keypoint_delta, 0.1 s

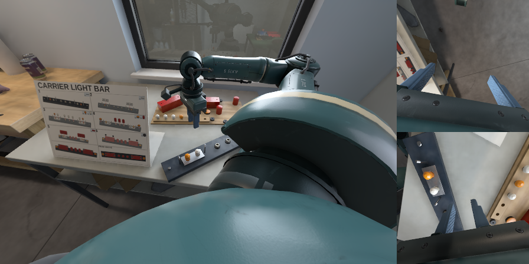R -19 344 390, 1 100 -1, -49 1 87, 34. L -498 189 20, 0 100 0, -62 0 -78, 110. Base. Head -52 46. Camera 474, 0 72 70, 100 0 0

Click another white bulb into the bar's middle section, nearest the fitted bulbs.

R490502551500500502500500502 L500500500 B500500500
